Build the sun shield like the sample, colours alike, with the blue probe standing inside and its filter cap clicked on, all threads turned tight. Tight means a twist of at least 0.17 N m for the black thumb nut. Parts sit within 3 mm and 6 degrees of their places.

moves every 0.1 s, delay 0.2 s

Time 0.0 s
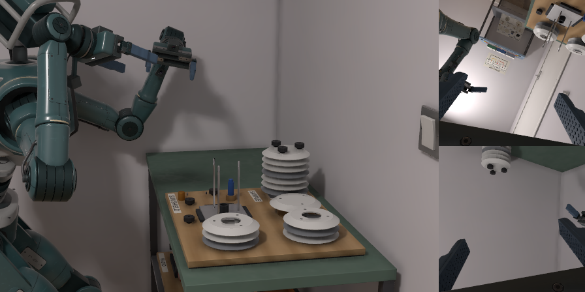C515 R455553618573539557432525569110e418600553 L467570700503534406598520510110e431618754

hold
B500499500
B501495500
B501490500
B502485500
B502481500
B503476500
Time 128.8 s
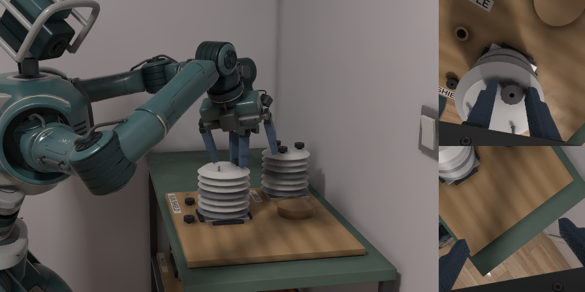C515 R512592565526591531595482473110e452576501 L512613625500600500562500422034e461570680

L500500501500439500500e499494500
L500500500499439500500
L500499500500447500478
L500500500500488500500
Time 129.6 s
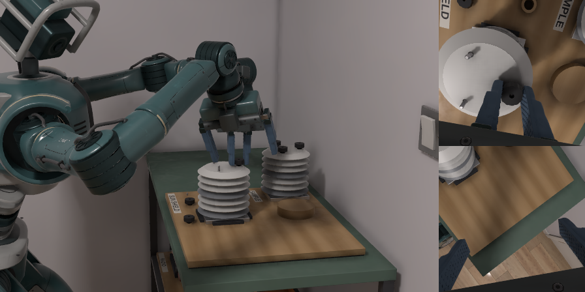C515 R512592565526591531595482473110e452576500 L512613626501600500600499498023e461568680

L500501500500562500500
L499501500500561500500e501501500
L499501500500562500500
L499501500500562500500
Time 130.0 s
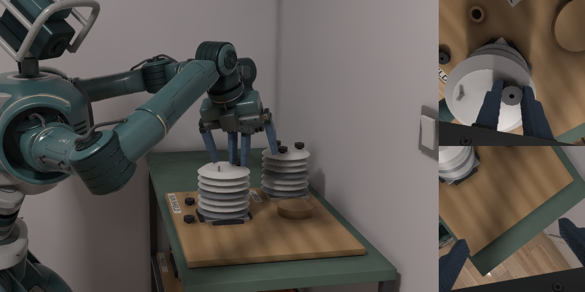C515 R512592565526591531595482473110e452576500 L512613626501600500570499428023e461570680

L500501500500562500500
L499501500500561500500e501501500
L499501500500561500500
L499501500501562500500
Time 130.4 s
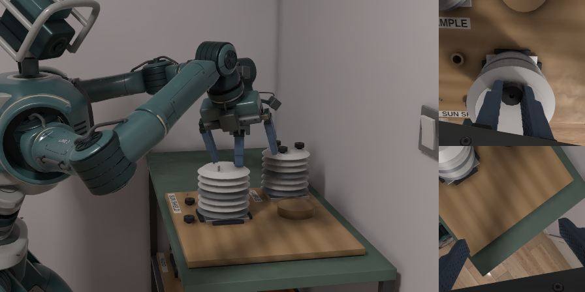C515 R512592565526591531595482473110e452576500 L512613626501600500487500401023e461571680

L500501500501561500500e500501499
L500501500501562500500
L500501501501563500500
L500501501501562500500
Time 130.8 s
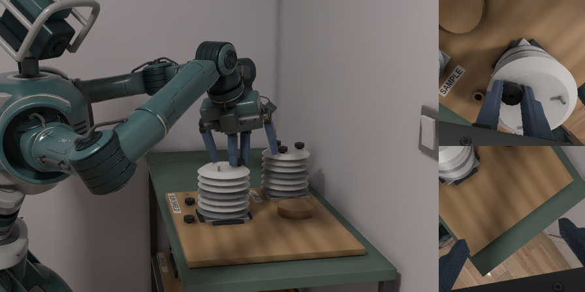C515 R512592565526591531595482473110e452576500 L512613625501600500410501457023e461571680

L500501501500561500500e500499501
L500501501500562500500
L500501501501561500500
L500501500501561500500
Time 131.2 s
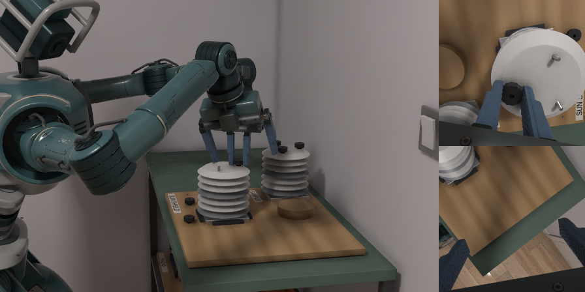C515 R512592565526591531595482473110e452576500 L512613625501600500406501533023e462572680

L500501500500562500500e500500500
L500501500500562500500
L501501500500562500500
L501501500500562500500
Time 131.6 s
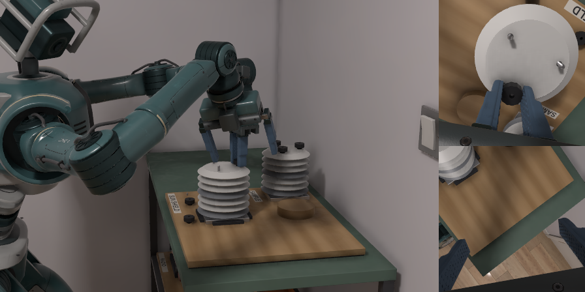C515 R512592565526591531595482473110e452576501 L512613626501600500477500597023e462572680

L501501500500557500500e500500500
L500501500500537500500
L500501500500511500511
L500501500500478500500
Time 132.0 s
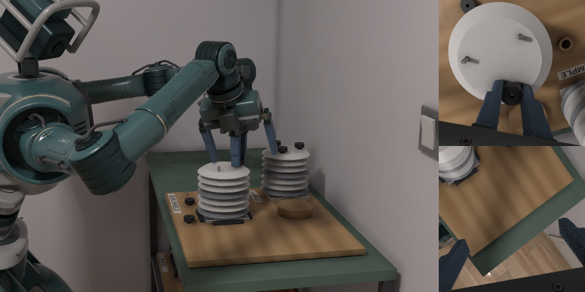C515 R512592565526591531595482473110e452576500 L512613626501600500557500582023e462573680

L500501500500452500500
L501499500500440500500e499498500
L500499500500438500500
L500500500500438500500
